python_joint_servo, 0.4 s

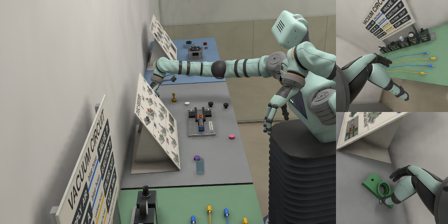R joints 71 57 -24 45 110 -86 -20, 692 -412 46, 0 0 -100, 80 60 0, 57, tips 12 4 105, 20 75 105, 5 74 105. L joints 76 130 -30 111 -112 106 -163, 400 464 340, 0 0 -100, -82 -57 0, 81, tips 13 10 103, 18 -89 104, 3 -90 105. Torso joints 139. Base. Camera 828 1509 922, -10 -90 -43, -99 14 -7
right.servo_j([1.246, 0.993, -0.426, 0.790, 1.912, -1.509, -0.344])
right.gripper.move(0.057)
right.move_thumb(0.012, 0.004, 0.105)
right.move_index(0.020, 0.075, 0.105)
right.move_middle(0.005, 0.074, 0.105)
left.servo_j([1.319, 2.267, -0.521, 1.937, -1.962, 1.853, -2.836])
left.gripper.move(0.081)
left.move_thumb(0.013, 0.010, 0.103)
left.move_index(0.018, -0.089, 0.104)
left.move_middle(0.003, -0.090, 0.105)
torso.move(0.139)
base.move(0.000, 0.000, 0.000)

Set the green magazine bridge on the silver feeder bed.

right.servo_j([1.223, 0.973, -0.422, 0.773, 1.895, -1.473, -0.381])
right.move_index(0.020, 0.074, 0.105)
right.move_middle(0.005, 0.073, 0.105)
